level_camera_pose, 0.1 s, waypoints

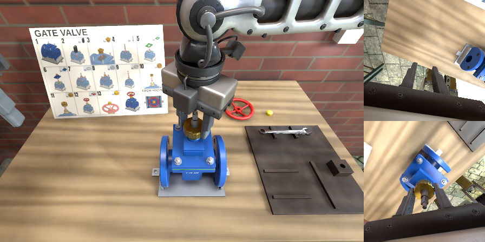R 24 270 225, 0 100 0, 81 0 -59, 42. L -284 202 182, 0 100 0, 99 0 17, 33. Base. Head 0 49. Camera 476, 0 75 66, 100 0 0
R506568306500600500581500441042 L429551295500600500599500517033 B500500500 E500500

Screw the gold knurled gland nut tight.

R506568307500600500581500441053 L429550295 E498500
